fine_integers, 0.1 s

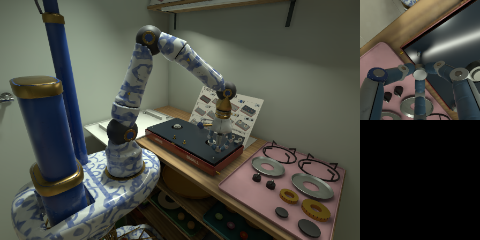R 370 -233 122, 0 0 -100, 89 46 0, 20, tips 0 -18 146, 16 8 146, -15 9 146. Base. Camera -230 -584 527, 66 65 -38, 71 -70 4
36980,-23289,12239,16262,26832,-18,2003,0,-1843,14571,1619,824,14600,-1511,872,14562,0,0,0

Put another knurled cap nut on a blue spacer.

36862,-23677,11720,16271,26794,-100,550,0,-1201,14284,675,185,14099,-654,446,14168,-1,-1,0
